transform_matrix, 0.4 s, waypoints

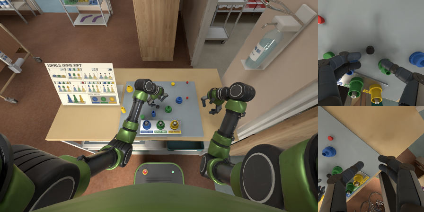R 454 -288 987, 0 0 -100, -72 -70 0, 34, tips 0 -26 145, 12 25 147, -12 25 146. L 549 8 890, 1 -2 -100, 41 -91 3, 41, tips 0 30 130, 12 -28 130, -12 -28 130. Base. Head 0 60. Camera 100 -1 1631, 50 0 -87, 0 -100 0
right matrix: 0.699 -0.715 0.000 0.454 -0.715 -0.699 0.002 -0.288 -0.001 -0.002 -1.000 0.987; gripper: 0.034; thumb: 0.000 -0.026 0.145; index: 0.012 0.025 0.147; middle: -0.012 0.025 0.146
left matrix: 0.913 0.409 0.013 0.549 0.409 -0.912 -0.025 0.008 0.002 0.028 -1.000 0.890; gripper: 0.041; thumb: 0.000 0.030 0.130; index: 0.012 -0.028 0.130; middle: -0.012 -0.028 0.130
base: 0.000 0.000 0.000
head: 0.000 1.050

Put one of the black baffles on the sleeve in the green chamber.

right matrix: 0.699 -0.715 0.000 0.455 -0.715 -0.699 0.002 -0.288 -0.001 -0.001 -1.000 0.987; thumb: 0.000 -0.026 0.146; middle: -0.012 0.025 0.147
left matrix: 0.913 0.409 0.014 0.549 0.409 -0.912 -0.025 0.009 0.002 0.028 -1.000 0.875; gripper: 0.037; thumb: 0.000 0.028 0.129; index: 0.012 -0.027 0.130; middle: -0.012 -0.026 0.131
head: -0.002 1.050
